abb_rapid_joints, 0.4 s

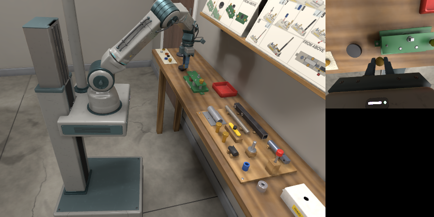R joints -5 42 49 91 -35 63 -128, 494 332 84, 0 -2 -100, 21 -98 2, 24. Torso joints 446. Base. Camera 248 -942 679, 8 81 -58, 100 -6 6
MoveAbsJ [-5.4,42.2,49.0,91.5,-35.4,63.4,-128.4], vmax, fine, tool0;
g_MoveTo 23.6;
Set_torso [446.5];
Set_base [0.0,0.0,0.0];

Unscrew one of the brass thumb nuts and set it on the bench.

MoveAbsJ [-15.6,39.7,36.7,97.8,-29.2,53.2,-81.8], vmax, fine, tool0;
g_MoveTo 13.6;
